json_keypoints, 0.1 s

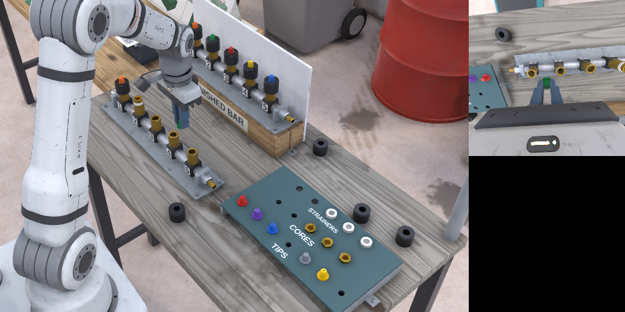R 463 254 156, 0 -1 -100, -6 100 -1, 12. Base. Camera -29 -668 1048, 41 59 -70, 82 -58 -1
{"arm": {"points": [462.9, 254.4, 275.9, 463.8, 237.3, 156.1, 461.7, 269.7, 155.8]}, "base": [0.0, 0.0, 0.000]}

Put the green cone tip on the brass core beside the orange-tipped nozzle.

{"arm": {"points": [458.9, 308.1, 281.7, 459.2, 297.8, 161.7, 457.9, 318.1, 161.7]}, "base": [0.2, 0.0, 0.000]}
